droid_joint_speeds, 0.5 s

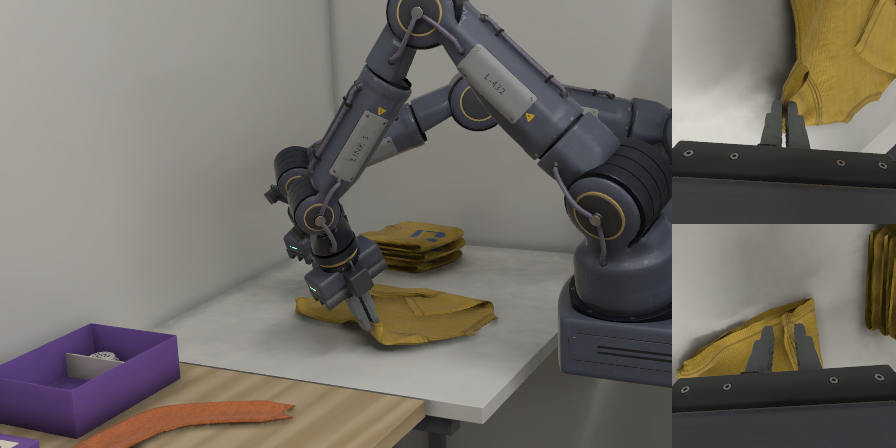R joints -29 86 -17 34 -28 82 46, 630 -35 828, 4 -48 -87, -24 -85 46, 22. L joints -11 46 -29 100 34 50 -67, 449 173 826, -10 -44 -89, -50 -75 43, 4. Torso joints 500. Base. Camera -308 1589 1362, 48 -85 -23, -87 -48 -5

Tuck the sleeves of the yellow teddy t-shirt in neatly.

[-0.03, -0.21, 0.04, 0.28, 0.07, -0.14, 0.11, 0.76, 0.00, 0.00, 0.00, 0.00, 0.00, 0.00, 0.00, 0.95, 0.000, 0.000, 0.000, 0.000]
